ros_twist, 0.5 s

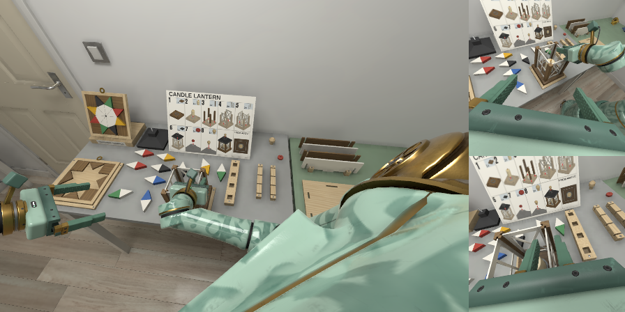R 469 -184 963, 60 -60 -53, -71 -70 0, 29. L 505 100 1085, 7 -81 -58, -100 -8 -1, 110. Base. Head -38 49. Camera 84 -48 1545, 52 -40 -76, -61 -79 0

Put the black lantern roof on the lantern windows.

right_twist: {linear: {x: 0.002, y: -0.002, z: 0.133}, angular: {x: -0.01, y: 0.01, z: 0.00}}
right_gripper: {position: 0.029}
left_twist: {linear: {x: 0.000, y: 0.000, z: 0.000}, angular: {x: 0.00, y: 0.00, z: 0.00}}
left_gripper: {position: 0.110}
cmd_vel: {linear: {x: 0.000, y: 0.000}, angular: {z: 0.000}}
head: {pan: 0.00, tilt: 0.00}
